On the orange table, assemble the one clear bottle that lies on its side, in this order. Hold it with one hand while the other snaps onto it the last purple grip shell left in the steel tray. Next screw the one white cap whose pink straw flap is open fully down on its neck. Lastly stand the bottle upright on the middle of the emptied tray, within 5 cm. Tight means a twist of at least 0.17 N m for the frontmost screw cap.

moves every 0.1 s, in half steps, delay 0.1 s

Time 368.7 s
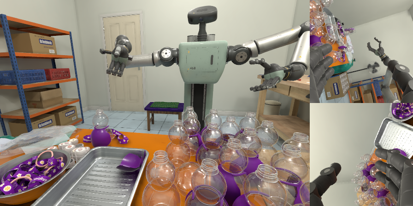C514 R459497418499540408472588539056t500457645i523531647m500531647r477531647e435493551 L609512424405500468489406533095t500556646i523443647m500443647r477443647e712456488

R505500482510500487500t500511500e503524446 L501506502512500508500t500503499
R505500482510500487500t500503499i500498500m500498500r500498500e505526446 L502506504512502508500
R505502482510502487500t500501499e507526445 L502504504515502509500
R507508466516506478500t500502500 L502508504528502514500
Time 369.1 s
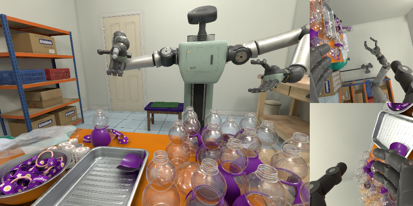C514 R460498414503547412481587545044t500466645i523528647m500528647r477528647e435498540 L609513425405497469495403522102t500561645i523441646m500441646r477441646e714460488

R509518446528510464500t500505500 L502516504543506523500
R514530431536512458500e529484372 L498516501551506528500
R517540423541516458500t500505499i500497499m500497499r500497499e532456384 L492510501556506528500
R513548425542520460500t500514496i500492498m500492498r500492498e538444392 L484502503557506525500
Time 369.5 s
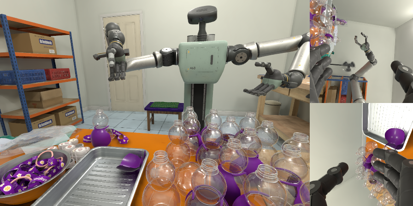C514 R462504401512564424508576565041t500469645i523528647m500528647r477528647e440500517 L608516425405491470513402489102t500561645i523441646m500441646r477441646e717471489

R512558427542524462500t500501500i500501500m500501500r500501500e547440397 L478496501559506525500
R511560434540524467500t500499501i500502501m500502501r500502501e553440405 L476490500555504522500
R508558444535522476500i500504501m500504501r500504501e557444416 L476486500547502517500
R505556452531520480500e565450419 L473484499541502515500e506574528
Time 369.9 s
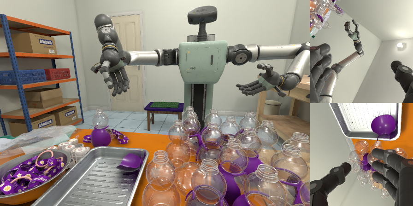C514 R465517385520580444537547580036t500473644i523526646m500526646r477526646e450487495 L603515424406487468529419449102t500561645i523441646m500441646r477441646e719484492

R504548463523516483500e566458430 L478486499533502512500e503574527
R503530477516510491500e551472452 L486486502521502508500e500550515
R501518487509508496500e540482465 L490490502515502504500
R502518490507506495500e537488469 L490492502512502503500
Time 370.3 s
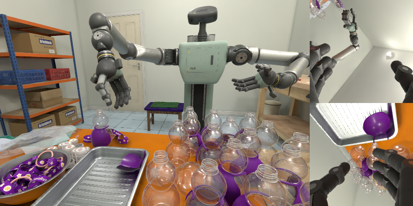C514 R466526378524586455549529582038t500471645i523527646m500527646r477527646e462478481 L599513423407486466534435433102t500561645i523441646m500441646r477441646e720497497

R502518490507504495500 L490492502512500503500
R509528490508504494500 L489492500512500503500
R509528492508504494500e581484450 L491490500512502503500
R503512486506506498500e580480454 L491490500512502503500
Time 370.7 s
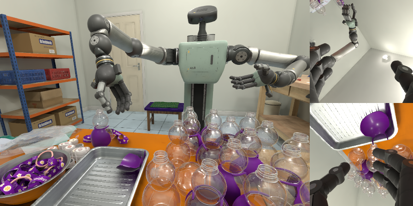C514 R468532375527588460553521582038t500471645i523527646m500527646r477527646e472475474 L596512423407487465536443426102t500561645i523441646m500441646r477441646e720502498

R497498482502508499500e555488472 L492492501512500503500
R500510489506506498500e530502485 L488490503515500504500
R506540489508504494500e523522488 L471480499533502510500
R514560481508504494500 L456470493550502515500
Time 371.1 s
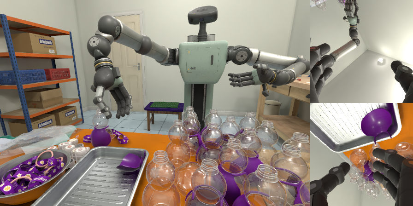C514 R468534371526589462557517580038t500471645i523527646m500527646r477527646e484472467 L594510422407488464537454419102t500561645i523441646m500441646r477441646e719506498

R516558482 L446466491559502520500
R510536489 L446468491562504521500
R504516498 L447468493562504521500
L447472493560502522500
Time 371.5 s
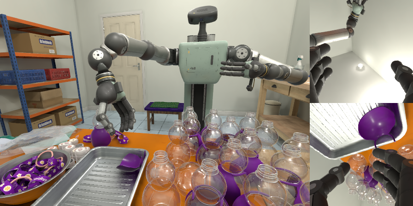C514 R471545367528589465559513580038t500471645i523527646m500527646r477527646e488479464 L582503419408490461539501408102t500561645i523441646m500441646r477441646e711520491

L447474493560500522500
L446476491562500523500
L446478491561500524500
L446480491561500524500
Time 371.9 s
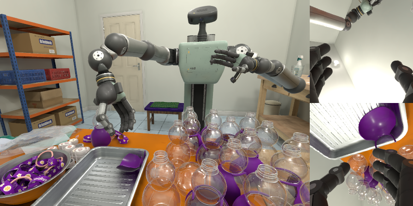C514 R470545367528589465559513580038t500471645i523527646m500527646r477527646e488479464 L570498417410493457535548419102t500561645i523441646m500441646r477441646e700531480

L446480491561500526500
L446482491560500528500
L446486491560498528500
L446488491559498527500
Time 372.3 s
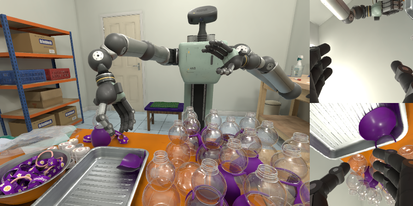C514 R470545367528589465559513580038t500471645i523527646m500527646r477527646e488479464 L559495414411495454523581446102t500561645i523441646m500441646r477441646e685537468

L446488491558498529500
L446490491558498529500
L446494491558498529500
L446496491557496530500
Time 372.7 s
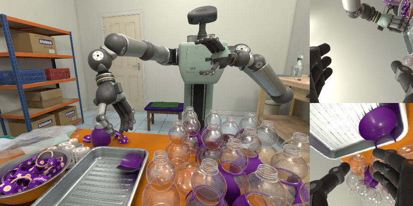C514 R470545367528589465559513580038t500471645i523527646m500527646r477527646e488479464 L547493412413497451504599488102t500561645i523441646m500441646r477441646e669541460

L446496491557496532500
L448496492557496530500
L455496491551496528500
L460496493543496525500
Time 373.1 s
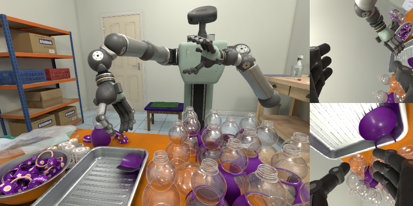C514 R470545367528589465559513580038t500471645i523527646m500527646r477527646e488479464 L533492409415500447478591536102t500561645i523441646m500441646r477441646e651545458

L472498495531498517500
L484498498519498509500
R504498505 L496498500511498504500
L501498502503500503500
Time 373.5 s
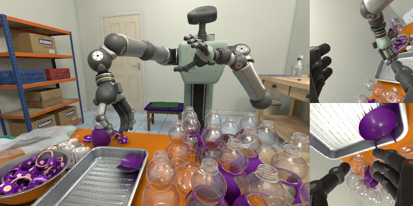C514 R470545367528589465559513580038t500471645i523527646m500527646r477527646e488479464 L527492407416503445467578553102t500561645i523441646m500441646r477441646e640547458

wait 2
L501498502
hold
R503498507
R505496511e493496503 L503496503
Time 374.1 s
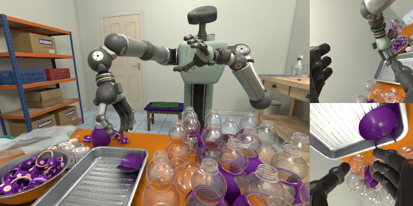C514 R470545367528589465559513580038t500471645i523527646m500527646r477527646e488479464 L527492407416502445467577554102t500561645i523441646m500441646r477441646e640547458

Re493496503
R503496507
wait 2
R502500506 L501500502
R502510506e504516498 L502510504e501510497
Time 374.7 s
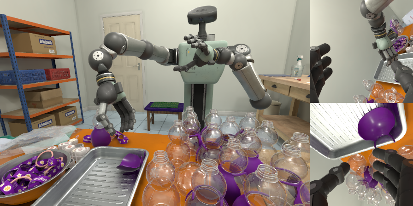C514 R470545368528589465559513580038t500471645i523527646m500527646r477527646e487478465 L527492407416502445467578554102t500561645i523441646m500441646r477441646e640547458

R502526506e504532498 L502526504e501528497
R504540505e504544498 L503542501e500540500
R504550505e504550498 L502550499e502548506
R504548505e504550498 L501548502e502546506
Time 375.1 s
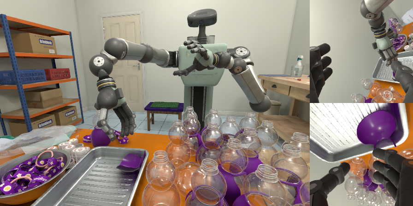C514 R470550368528589465559513580038t500471645i523527646m500527646r477527646e487484465 L527498407416502445467578554102t500561645i523441646m500441646r477441646e640552458

R502538506500500500500e502544499 L502538504e500540500
R502536506e502544499 L503536503e499540498
R502538506e504546498 L503538501e499542498
R502538506e504546498 L501538502e497540499
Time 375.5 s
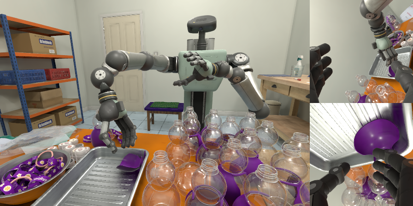C514 R470561368528589465559513580038t500471645i523527646m500527646r477527646e487493465 L527508408416502445467578554102t500561645i523441646m500441646r477441646e641562459

R502530506e504540498 L501528502e495534493
Re504524498 L501512502e496518491
Le498504494
hold
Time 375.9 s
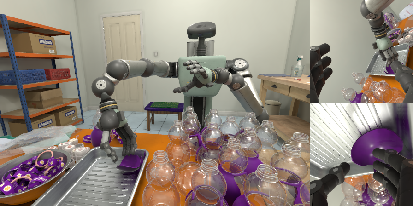C514 R470567368528589465559513580038t500471645i523527646m500527646r477527646e487501465 L527515407416502445467577554102t500561645i523441646m500441646r477441646e640569458

L503500503
hold
R503502503
R501514497501502497500
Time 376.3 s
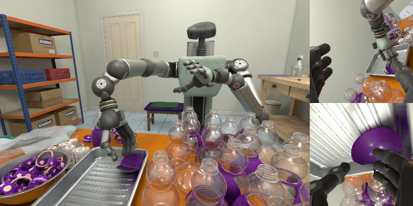C514 R470567368528589465559513580038t500471645i523527646m500527646r477527646e487501465 L527514408416502445467578554102t500561645i523441646m500441646r477441646e640569458

R498530490504504494500
R504536489504504494500
R512534493e498524501
R512526497
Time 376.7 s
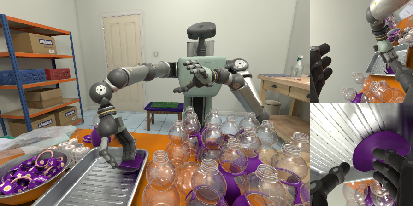C514 R470573366530589467561509579038t500471645i523527646m500527646r477527646e489507463 L527515407416502445467578554102t500561645i523441646m500441646r477441646e640569458

R509518500
R507510501
hold
R504500505
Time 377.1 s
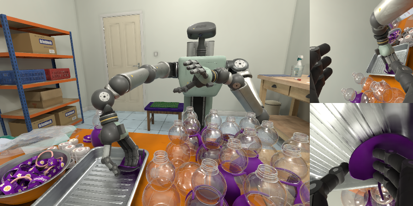C514 R472577364530589466561509579038t500471645i523527646m500527646r477527646e489509464 L527514408416502445467578554102t500561645i523441646m500441646r477441646e640569458

Rt500501500m500499500r500499500
Rt500505500i500496500m500496500r500496500
Rm500495500r500495500
Rt500501500m500495500r500495500
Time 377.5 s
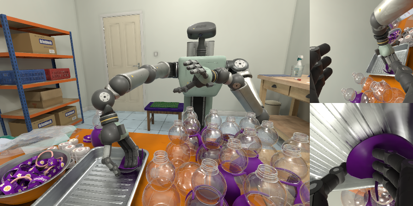C514 R472577364530589466561509579035t500473645i523526646m500525646r477526646e489509464 L527514408416502445467578554102t500561645i523441646m500441646r477441646e640569458

Rt500499500i500501500m500495500r500499500
Rt500498500m500495500r500501500
Rm500495500
Rm500495500
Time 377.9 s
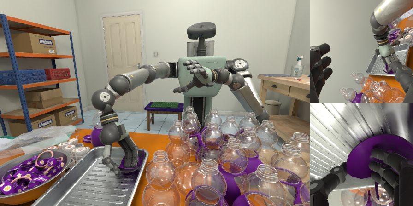C514 R472577364530589466561509579029t500473645i523526646m500520646r477524647e489509463 L527515407416502445467578554102t500561645i523441646m500441646r477441646e640569458

Rm500495500
Rm500495500
Rm500495500
Rm500495500
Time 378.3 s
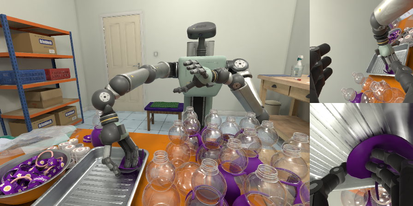C514 R472577364530589466561509579024t500472645i523526646m500514647r477524647e489509463 L527515408416502445467578554102t500561645i523441646m500441646r477441646e640569458

Rm500495500
Rm500495500
Rm500495500
Rm500495500
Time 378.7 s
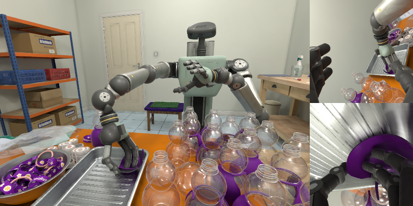C514 R472577364530589466561509579018t500472645i523526646m500509647r477524647e489509463 L527515408416502445467578554102t500561645i523441646m500441646r477441646e640569458

Rt500505498i500499500m500499499r500498499
Rt500506498m500500499r500497499
hold
Rt500504499i500498500
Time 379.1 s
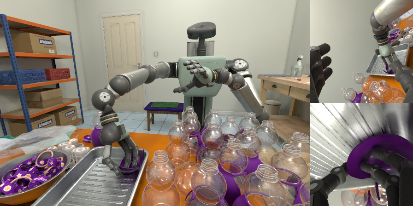C514 R472577364530589466561509579012t500476644i523526646m500506646r477523646e489509463 L527514408416502445467578554102t500561645i523441646m500441646r477441646e640569458

Rt500504500m500499500r500498500
R499484503498500501500t500504499
R496466502496500500500t500504499i500497500m500498499r500498500
R496450502494500501500t500505499i500496500m500497499r500497500
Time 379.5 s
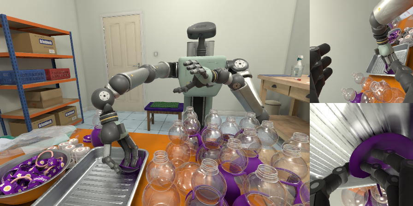C514 R472576364530589466561510579008t500479643i523524646m500506646r477521646e489508464 L527515407416502445467578554102t500561645i523441646m500441646r477441646e640569458

R496446502494500502500t500505499i500496500m500496499r500496500
R498446501494500502500t500498502i500500501m500501502r500500501
R497450499494500502500t500500502i500498501m500501502r500498501
R496456502t500500502i500496500r500497500
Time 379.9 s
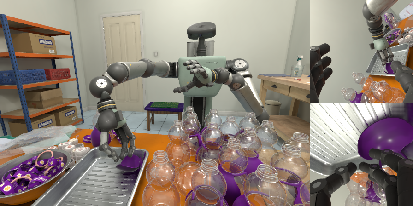C514 R471564363529588462561514578004t500482643i523522646m500504646r477519646e487501465 L527515408416502445467578554102t500561645i523441646m500441646r477441646e640569458

R500478504498500501500t500502501i500495500r500495500
Rt500504501i500495500r500495500
Rt500504500i500495500r500496500
Rt500505500i500495500r500495500
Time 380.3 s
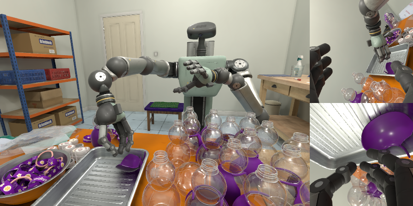C514 R470560363529587461561515578004t500483645i523517647m500505647r477515646e486498465 L527515408416502445467578554102t500561645i523441646m500441646r477441646e640569458

Rt500505500i500495500r500495500
Rt500505500i500495500r500495500
Rt500499500i500499500m500507500r500501500
R501502508501500502500t500495500i500504500m500511500r500506500
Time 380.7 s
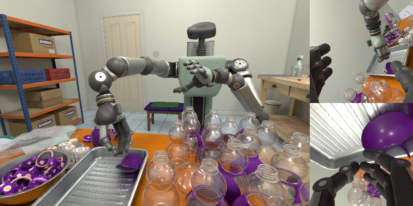C514 R470561363529587461561515578000t500488645i523511647m500505647r477509647e486498465 L527515407416502445467578554102t500561645i523441646m500441646r477441646e640569458

R501510513503500503500t500491500i500508500m500513500r500510500
R499514513505500502500t500489500i500510500m500513500r500511500
R500516515506500504500t500488500i500511500m500512500r500512500
R499516513506500504500r500508500
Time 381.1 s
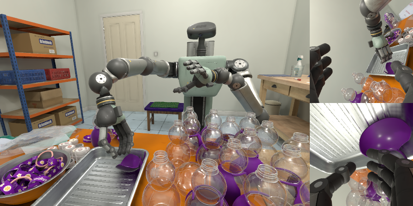C514 R469563364527589463560514578021t500480645i523519647m500519647r477519646e486499465 L527515408416502445467578554102t500561645i523441646m500441646r477441646e640569458

R499512513505500502500
R499514513503500503500
R499512513504500505500t500499500
R500506511t500498500i500502500m500503500r500503500
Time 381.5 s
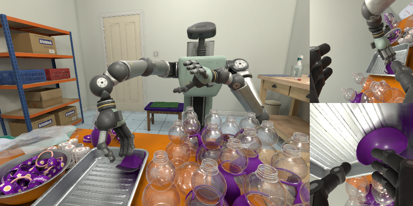C514 R469566366526591466560512579034t500473645i523525647m500525647r477525647e487500465 L527515407416502445467578554102t500561645i523441646m500441646r477441646e640569458

Ri500502500
Rm500502500r500502500
R504500505
R508512503
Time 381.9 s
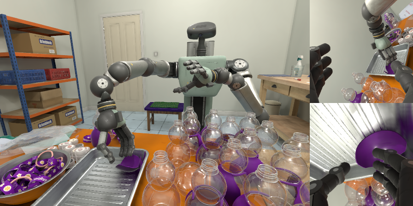C514 R468568367524591468560512579038t500472645i523527647m500527647r477527647e487500465 L527515407416502445467578554102t500561645i523441646m500441646r477441646e640569458

R513528499
R513532499
R512528497
R510522498
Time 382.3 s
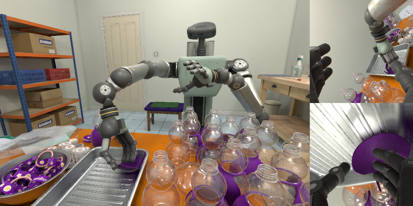C514 R470573366525591468560512579038t500471645i523527647m500527647r477527647e488503464 L527515407416502445467578554102t500561645i523441646m500441646r477441646e640569458

R509522500
R506512504
hold
hold
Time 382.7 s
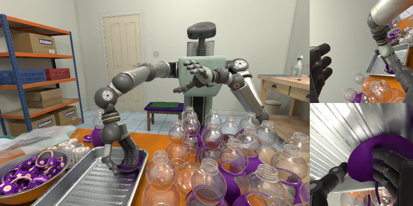C514 R471577365524591468560512579038t500471645i523526646m500527647r477527647e490507463 L527514408416502445467578554102t500561645i523441646m500441646r477441646e640569458

Rt500501500i500499500m500498500r500499500
Rt500505500i500496500m500495500r500496500
Ri500496500m500494500r500495500
Rt500505500i500496500m500494500r500495500
